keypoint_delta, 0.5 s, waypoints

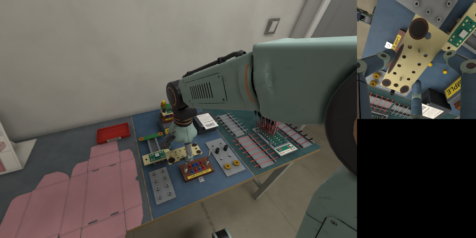R 14 454 334, 0 100 0, -36 0 93, 64, tips 0 -45 147, 32 19 146, -32 19 146. Base. Camera 611, 0 66 75, 100 0 0

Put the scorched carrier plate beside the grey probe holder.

R411540480493500514503500486t500507499i498495499m501495499 B500500500
